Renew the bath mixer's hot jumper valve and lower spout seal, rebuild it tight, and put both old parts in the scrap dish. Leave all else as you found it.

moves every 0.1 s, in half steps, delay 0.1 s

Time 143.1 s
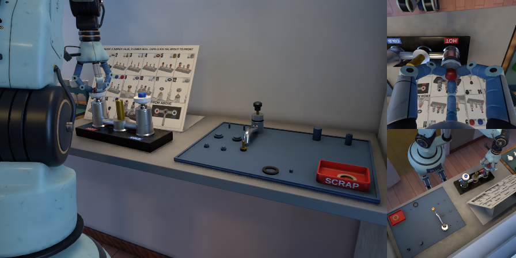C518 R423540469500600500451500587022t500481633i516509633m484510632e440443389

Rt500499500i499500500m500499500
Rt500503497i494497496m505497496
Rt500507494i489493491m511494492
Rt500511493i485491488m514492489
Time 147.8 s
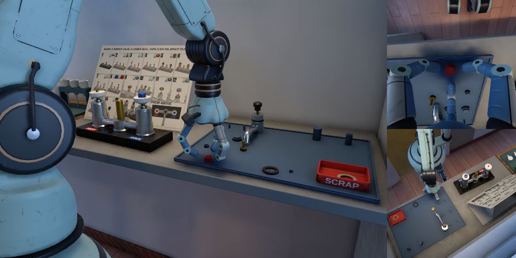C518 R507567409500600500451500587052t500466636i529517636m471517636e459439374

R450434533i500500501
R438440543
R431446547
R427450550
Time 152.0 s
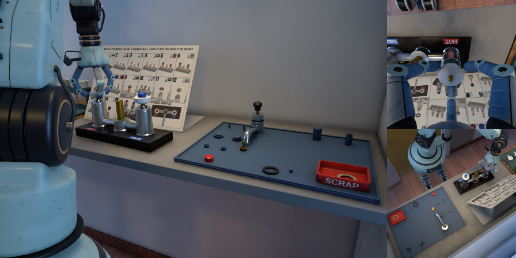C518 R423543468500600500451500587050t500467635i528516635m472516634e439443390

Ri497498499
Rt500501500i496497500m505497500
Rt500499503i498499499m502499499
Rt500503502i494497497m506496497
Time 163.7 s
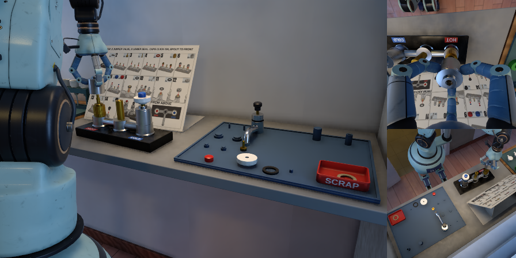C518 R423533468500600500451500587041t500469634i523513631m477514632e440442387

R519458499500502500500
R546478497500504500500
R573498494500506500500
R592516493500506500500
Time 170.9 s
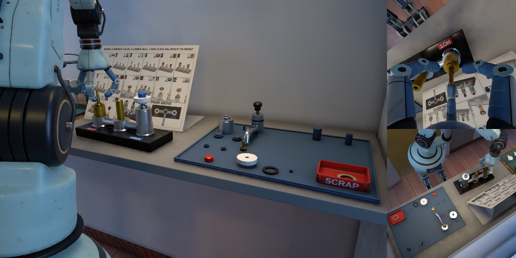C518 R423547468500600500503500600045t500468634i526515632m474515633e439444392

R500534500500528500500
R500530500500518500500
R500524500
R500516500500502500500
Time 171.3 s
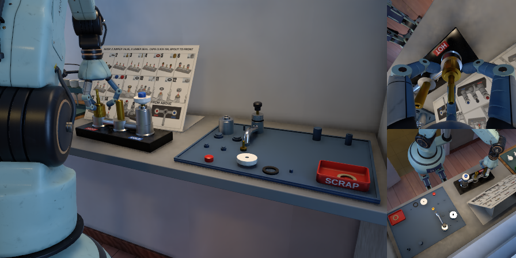C518 R423553468500600500520500598045t500469633i527515632m473515633e439446394

hold
hold
hold
Rt500503499i496498500m504497500
hold
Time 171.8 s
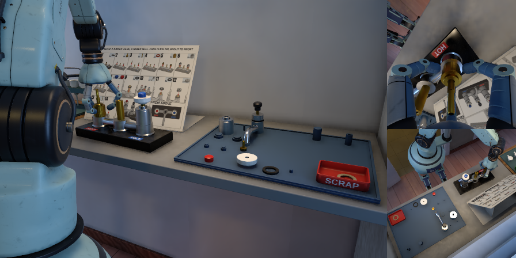C518 R423555468500600500521500598045t500469633i527515632m473515633e439446395

Rt500503500m504497500
Rt500506500i496498500m504498500
Ri496498500m505498500
Ri496498500m505498500
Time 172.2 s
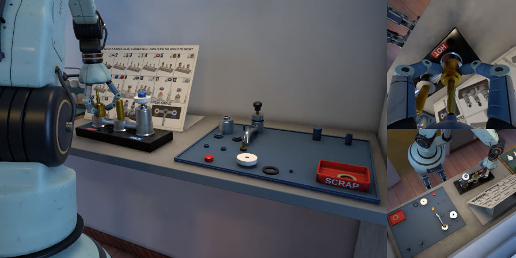C518 R423555468500600500521500598035t500474633i522513632m478512633e439446395

Rt500499500i499500500m501500500
Rt500505496i492495495m509495494
Rt500511493i484491489m517490488
Rt500516490i479488484m522487483
R498500499500478500500m521488484
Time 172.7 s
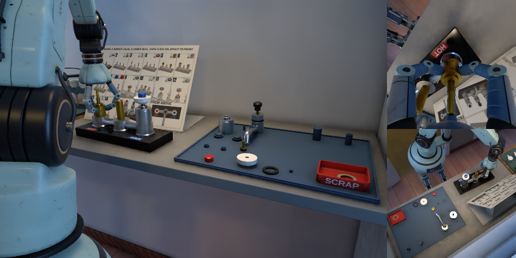C518 R423555468500600500521500598031t500476632i520511632m480511632e439446395

R498498499500438500500t500515492
R500498500500410500500i482488486
R500498500502400501500i482487486
R500500500502398501500
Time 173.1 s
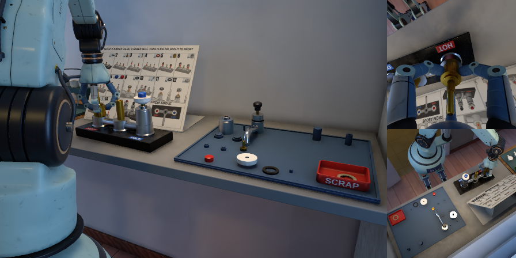C518 R423555468500600500473500596031t500476632i519512632m479511632e439446395

R500500500500400500500
R500498500500402500500
R500498500500400500500
R500500500502400501500
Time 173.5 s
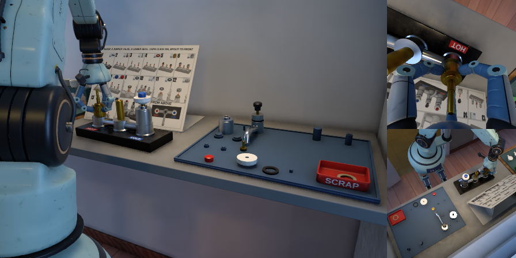C518 R423555468500600500414500552030t500476632i520511632m480511632e439446395

R500500500502402501500
R500500500500402500500
R500500500500400500500
R500500500500402500500
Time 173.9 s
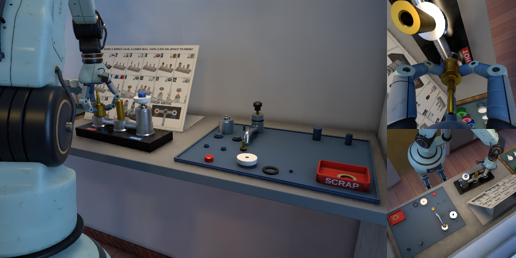C518 R423555468500600500405500470030t500476632i520511632m481511632e439446395

R500500500502402501500
R500500500502400501500
R500500500500400500500
R500500500500400500500
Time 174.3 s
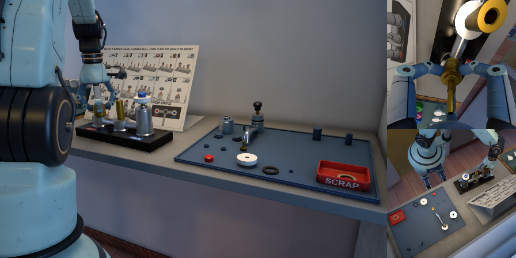C518 R423555468500600500443501418030t500476632i520511632m481511632e439446395

R500500500499400502500
R499500502499424502500i479489485m519487485
R499500502500464500500
R499500502500490500500
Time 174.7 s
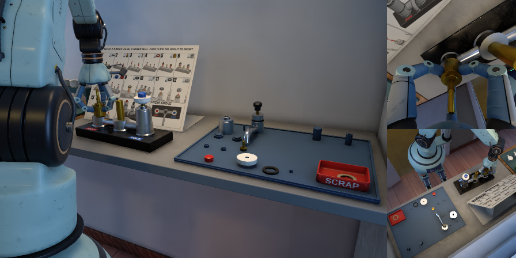C518 R423555468500600500502500400030t500476632i520511632m480511632e439446395

hold
hold
R499500502500502500500t500508496i489494493m511493493
R499500502500504500500t500499500i499500500m501500500
R499500502500506500500t500498500i502501500m498501500
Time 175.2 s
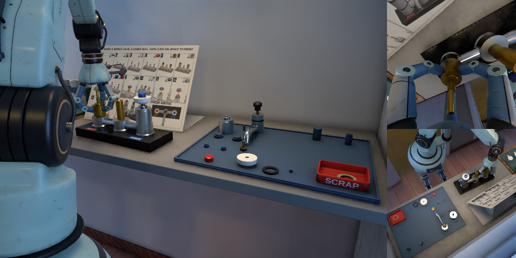C518 R423555468500600500503500400030t500476632i520511632m480511632e439446395

R499500502500512500500t500495500i503502500m496502500
R500500500500546500500t500493501i506504500m493503500
R500500500500582500500t500494500m493503500
R500500500500598500500t500497500m496502500
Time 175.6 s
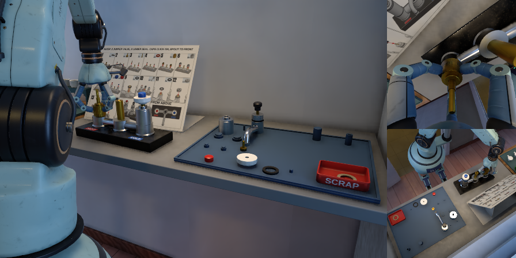C518 R423555468500600500486500401039t500472632i524513632m477514632e439446395

R500500500500604500500i501501500
R500500500499604502500
R500500500499604502500
R500500500500602500500
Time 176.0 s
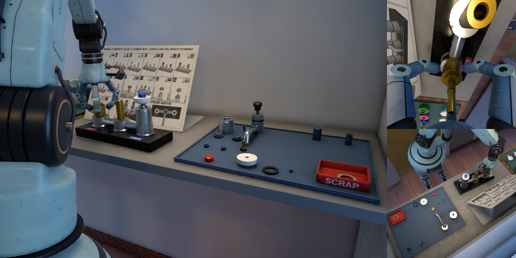C518 R423555468500600500421500438047t500469632i527515632m473516633e439446395

R500500500500602500500
R500500500500602500500
R500500500498602499500
R498500499498602499500
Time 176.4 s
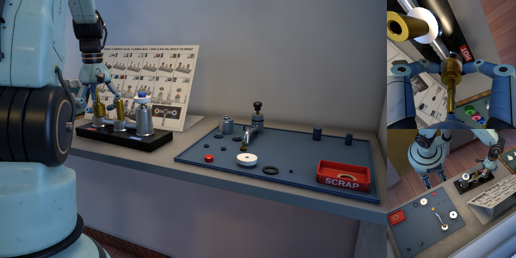C518 R423555468500600500401500512047t500469632i527515632m473516633e439446395

R500500500500602500500
R500500500502602501500
R500500500500602500500
R500500500500602500500
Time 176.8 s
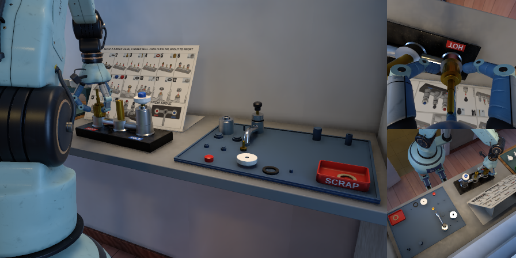C518 R423555468500600500438500578047t500469632i527515632m473516633e439446395

R500500500500602500500
R500500500500602500500
R500500500500602500500
R500500500500604500500
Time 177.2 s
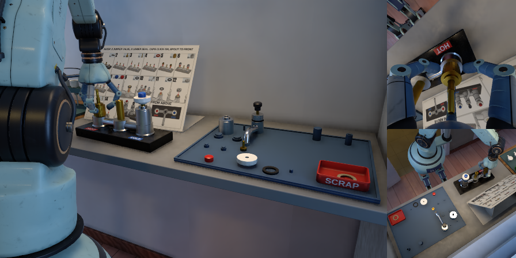C518 R423555468500600500520500598047t500469632i527515632m473516633e439446395

R500500500500604500500
R500500500500602500500
R500500500500602500500
R500500500500602500500
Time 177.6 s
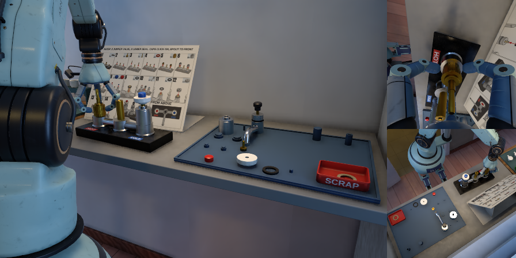C518 R423555468500600500583500556047t500469632i527515632m473516633e439446395

R500500500500604500500
R500500500500602500500
R500500500501602498500
R500500500501602498500
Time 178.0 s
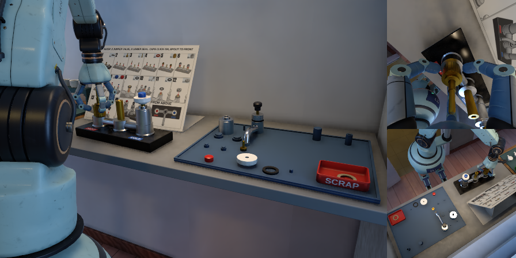C518 R423555468500600499600500490047t500469632i527515632m473516633e439446395

R500500500500602500500
R500500500500602500500
R500500500500596500500
R500500500500558500500
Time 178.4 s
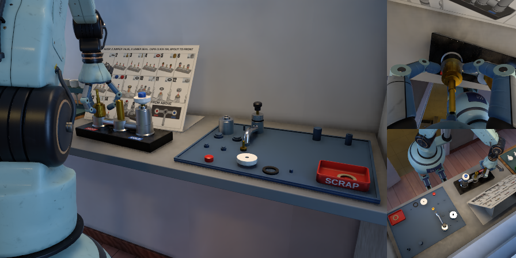C518 R423555468500600500564500423047t500469632i527515632m473516633e439446395

R500500500500522500500
hold
hold
Rt500504500i496498500m504498500
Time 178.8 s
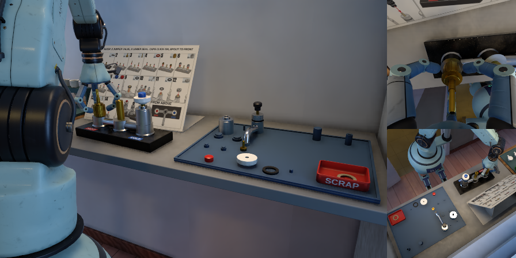C518 R423555468500600500541500409047t500469632i527515632m473516633e439446395

hold
Ri496498500m504498500
Rt500505500i496498500m504497500
Rt500505500i496498500m504497500
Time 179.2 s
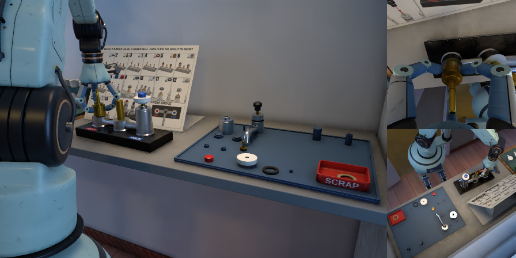C518 R423555468500600500541500409038t500472632i523513632m477514633e439446395

Ri496498500m504497500
Rt500500501i501500500m501500500
Rt500502498i493496496m507497496
Rt500508495i487492491m513493491
Ri486492491m513492491
R500500500500492500500i487493493m512493493
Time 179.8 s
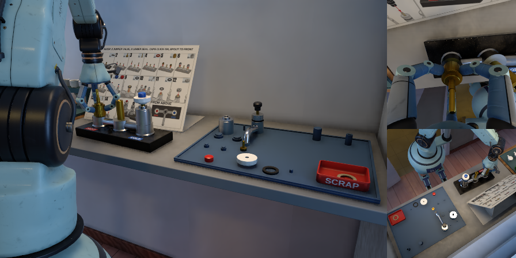C518 R423555468500600500541500409032t500476632i521512632m480512632e439446395

R500498500500456500500
R500498500500418500500i488493493
R500498500500400500500m513494493
R500498500500398500500t500509495i487491491m515493491
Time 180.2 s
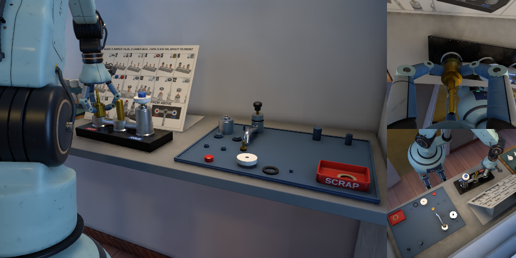C518 R423555468500600500568500427031t500477632i520512632m479511632e439446395

R500500500500396500500t500510494i485490490m516492490
R500498500500396500500t500511494i484490489m517492489
R500498500500396500500
R500498500500398500500
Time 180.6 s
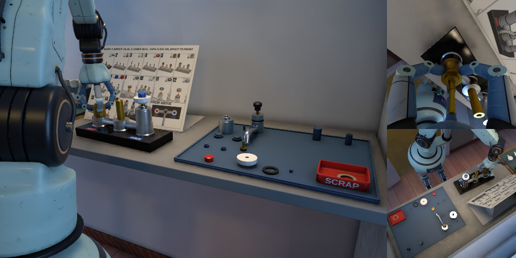C518 R423555468500600500600500497031t500477632i520512632m479511632e439446395

R500498500500396500500
R500498500500396500500
R500498500500396500500
R500498500500396500500
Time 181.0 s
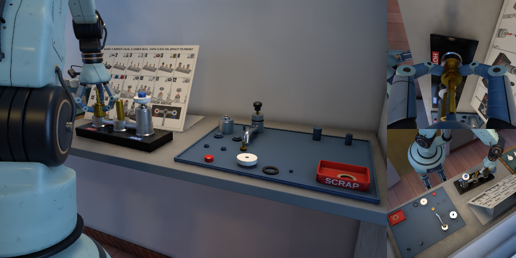C518 R423555468500600500573500568030t500477632i520512632m479511632e439446395

R498498499500396500500
R498498499500398500500
R500498500500396500500
R500498500500396500500i485489490
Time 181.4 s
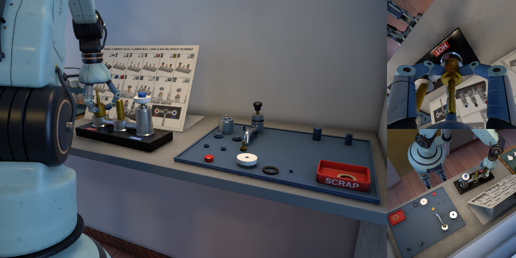C518 R423555468500600500504500600030t500477632i520512632m479510632e439446395

R500498500500398500500
R498500499500398500500
R498500499500396500500
R500498500500398500500
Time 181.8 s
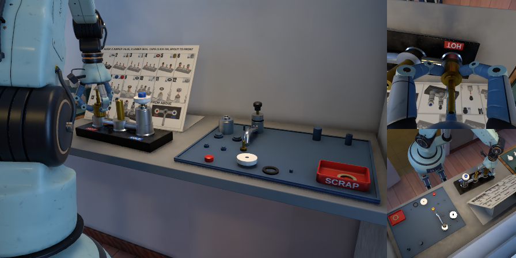C518 R423555468500600500432500573030t500477632i520512632m479510632e439446395

R500500500500398500500
R498500499500396500500
R498500499500396500500t500511493i486488489m518493489
R500500500500398500500
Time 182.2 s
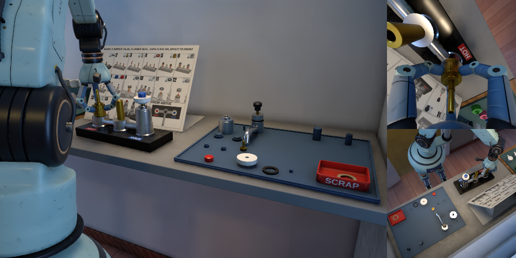C518 R423555468500600500400500504030t500477632i520512632m479510632e439446395

R500500500500396500500
R500498500500396500500
R500498500500396500500
R500500500500398500500
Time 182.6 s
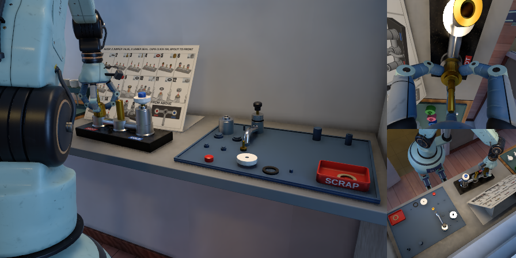C518 R423555468500600500427500432030t500476632i520512632m480510632e439446395

R500500500500398500500
R500498500500404500500
R500500500500440500500
R500500500500478500500
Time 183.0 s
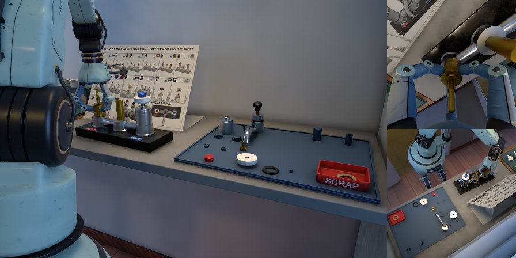C518 R423555468500600500494500400031t500476632i520512632m480510632e439446395

hold
hold
R500500500499502502500t500509495i489491492m514495492
R500500500499504502500t500503499i496497498m505498498
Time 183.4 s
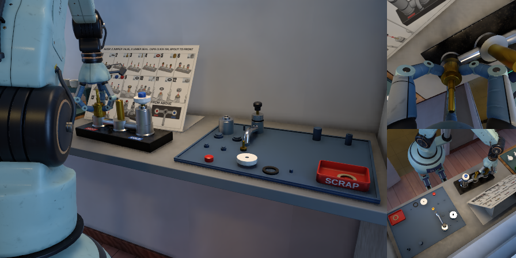C518 R423555468500600500503500400031t500476632i520512632m480511632e439446395

R500500500500504500500t500499500i501500500m499500500
R500500500500510500500t500497500i502502500m497501500
R500500500500546500500t500495500i504503500m496502500
R500500500500582500500t500493500i505504500m494504500
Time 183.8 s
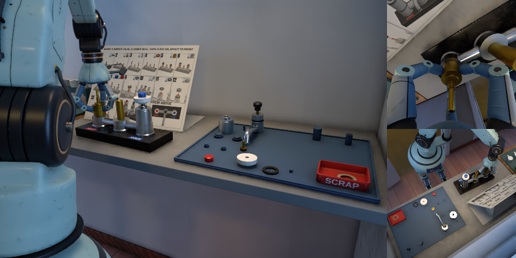C518 R423555468500600500499500400034t500475632i522512632m478512632e439446395

R500500500500598500500i505503500m494504500
R500500500500604500500t500498500i503502500m497503500
R500500500500604500500i501500500m499501500
R500500500500602500500
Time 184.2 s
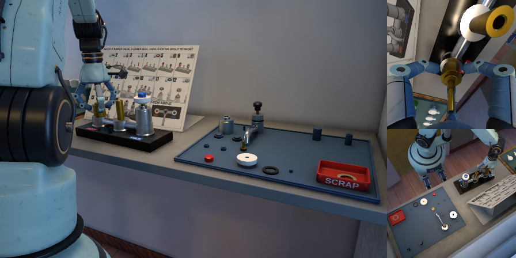C518 R423555468500600500435500424047t500468632i527516632m472515632e439446395

R500500500500602500500t500500501
R500500500500602500500
R499500502500602500500
R499500502500604500500
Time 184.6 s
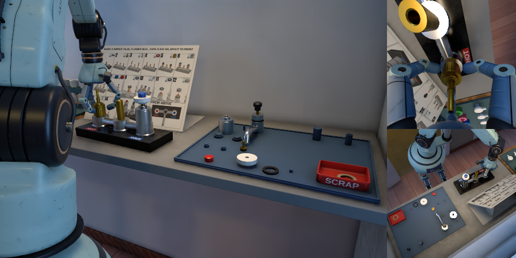C518 R423555468500600501400500491047t500469633i527515632m473516632e439446395

R500500500500602500500
R501500498499602502500
R500500500499602502500
R500500500500602500500
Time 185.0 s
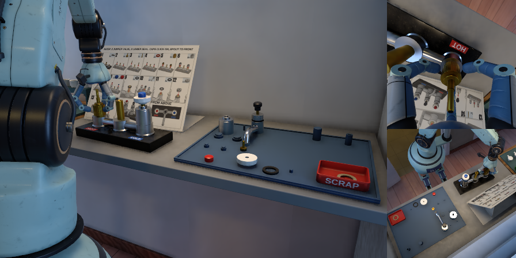C518 R423555468500600500423500564047t500469633i527515632m473516632e439446395

R500500500500602500500
R500500500500604500500
R500500500500602500500
R500500500500602500500
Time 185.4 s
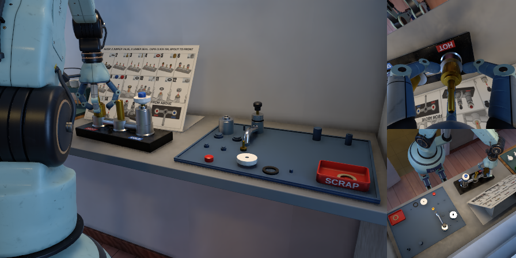C518 R423555468500600500491500600047t500469633i527515632m473516632e439446395

R500500500500602500500
R500500500500604500500
R500500500500602500500
R500500500500602500500
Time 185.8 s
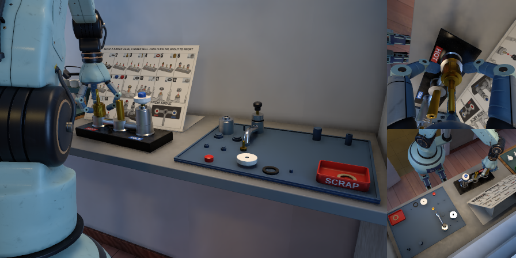C518 R423555468500600500563500577047t500469633i527515632m473516632e439446395

R500500500500602500500
R500500500500602500500
R500500500500604500500
R500500500500602500500
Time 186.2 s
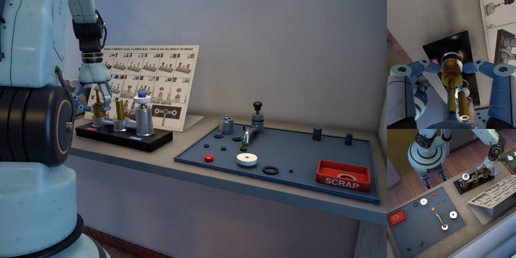C518 R423555468500600500599500511047t500469633i527515632m473516632e439446395

R500500500500602500500
R500500500500602500500
R500500500500604500500
R500500500501596498500
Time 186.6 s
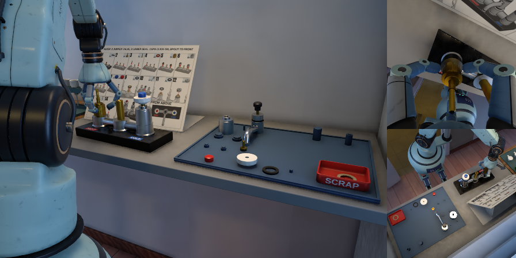C518 R423555468500600500578500437047t500469633i527515632m473516632e439446395

R500500500501558498500
R498500499500520500500
hold
R500500500500500500500
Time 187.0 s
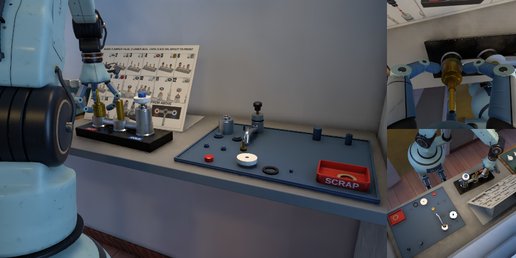C518 R423555468500600500542500409047t500469633i527515632m473516632e439446395

hold
Rt500504500i496498500m504498500
hold
Ri496498500m504498500
Rt500506500i496498500m504498500
Ri496498500m504498500
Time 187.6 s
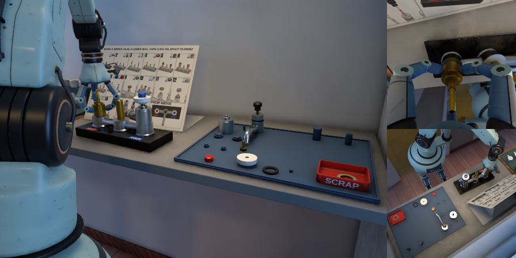C518 R423555468500600500542500409039t500472633i524514632m476514632e439446395

Ri498499500m504498500
Rt500498500i501500500m501499501
Rt500503497i493496496m506496497
Rt500508494i486492491m512493492
Rt500509495
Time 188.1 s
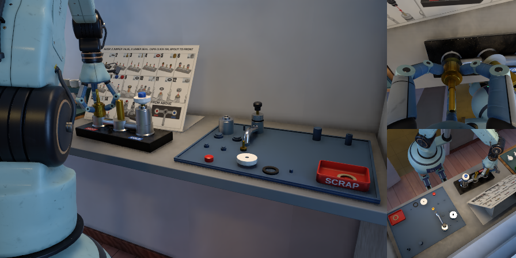C518 R423555468500600500542500409033t500475632i522512632m479512632e439446395

R500498500500492500500t500509496i487493493m512493493
R500498500500456500500
R500498500500418500500
R500498500500400500500t500509495i487492492m513493492
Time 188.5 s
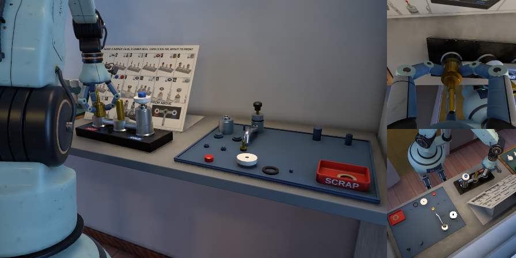C518 R423555468500600500562500421031t500476632i520512632m479511632e439446395

R500498500500398500500t500511495i486490491m515493491
R500498500500398500500t500512493i484489489m517492489
R500498500500396500500m518491488
R500498500500396500500
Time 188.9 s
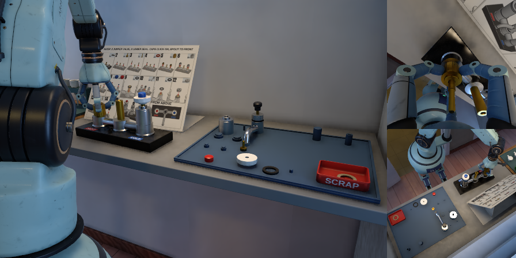C518 R423555468500600500599500487031t500477632i520512632m479511632e439446395

R500498500500396500500i484488489
R500498500500398500500
R500498500500398500500
R498498499500396500500
